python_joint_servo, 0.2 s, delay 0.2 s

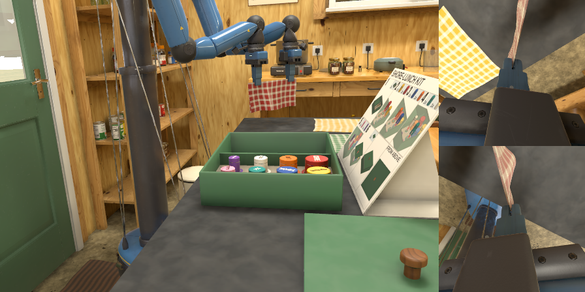R joints -45 10 101 0 -110 0, 372 73 197, 1 1 -100, 70 -71 0, 2. L joints -2 11 99 1 -110 -133, 493 198 196, -1 -1 -100, -71 71 0, 2. Torso joints 831. Base. Camera 650 -1425 357, -28 92 -27, 96 28 -5
right.servo_j([-0.780, 0.169, 1.758, -0.001, -1.916, -0.003])
right.gripper.move(0.002)
left.servo_j([-0.038, 0.188, 1.731, 0.009, -1.928, -2.314])
left.gripper.move(0.002)
torso.move(0.831)
base.move(0.000, 0.000, 0.000)

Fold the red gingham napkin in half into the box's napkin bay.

right.servo_j([-0.793, 0.170, 1.766, 0.000, -1.933, 0.087])
right.gripper.move(0.003)
left.servo_j([-0.056, 0.200, 1.726, 0.001, -1.927, -2.373])
left.gripper.move(0.003)
